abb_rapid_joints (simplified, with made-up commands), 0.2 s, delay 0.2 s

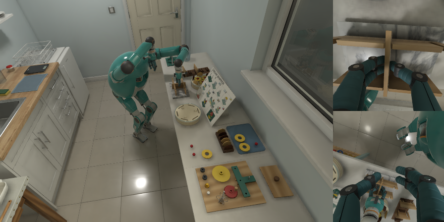R joints 153 50 -68 107 -49 101 122, 328 -12 282, -1 -1 -100, -92 40 1, 30, tips 0 -24 146, 12 23 147, -12 22 146. L joints 117 66 -70 111 -80 96 27, 475 150 66, -4 5 -100, 70 -71 -6, 2, tips 0 8 145, 12 -11 146, -12 -11 146. Torso joints 320. Base. Camera 1329 -1064 1110, -48 56 -68, 80 60 -7
T_ROB_R: MoveAbsJ [153.5,50.0,-67.6,107.1,-48.9,101.2,122.1], v10, fine, tool0;
T_ROB_R: g_MoveTo 29.6;
T_ROB_R: Set_thumb [0.0,-24.0,145.6];
T_ROB_R: Set_index [11.5,22.8,147.0];
T_ROB_R: Set_middle [-11.5,22.5,146.3];
T_ROB_L: MoveAbsJ [116.5,65.6,-70.0,111.0,-80.2,96.0,26.9], v10, fine, tool0;
T_ROB_L: g_MoveTo 2.2;
T_ROB_L: Set_thumb [0.0,8.1,144.7];
T_ROB_L: Set_index [11.5,-11.1,146.3];
T_ROB_L: Set_middle [-11.5,-11.3,146.1];
Set_torso [320.0];
Set_base [0.0,0.0,0.0];

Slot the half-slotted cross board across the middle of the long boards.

T_ROB_R: g_MoveTo 29.5;
T_ROB_R: Set_thumb [0.0,-24.0,145.7];
T_ROB_R: Set_index [11.5,23.0,147.0];
T_ROB_R: Set_middle [-11.5,21.7,146.2];
T_ROB_L: MoveAbsJ [117.7,65.7,-69.3,110.5,-78.9,97.4,27.0], v60, fine, tool0;
T_ROB_L: g_MoveTo 11.7;
T_ROB_L: Set_thumb [0.0,12.9,145.0];
T_ROB_L: Set_index [11.5,-16.8,146.5];
T_ROB_L: Set_middle [-11.5,-17.0,146.4];
